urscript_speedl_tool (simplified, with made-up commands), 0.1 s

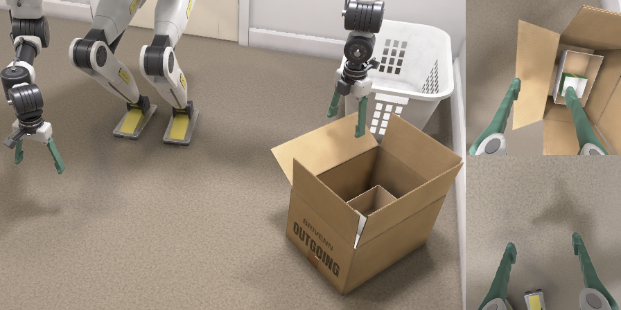R -599 984 1091, -12 99 2, -97 -12 19, 124. L 332 829 1103, 2 100 1, 55 0 -84, 100. Camera 1176, 0 66 76, 100 0 0

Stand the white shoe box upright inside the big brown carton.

right: speedl(in_tool([0.000, 0.000, 0.000, 0.00, 0.00, 0.00]), a=5)
right: rq_move(0)
left: speedl(in_tool([0.005, -0.153, -0.087, 0.00, 0.00, 0.00]), a=5)
left: rq_move(0)
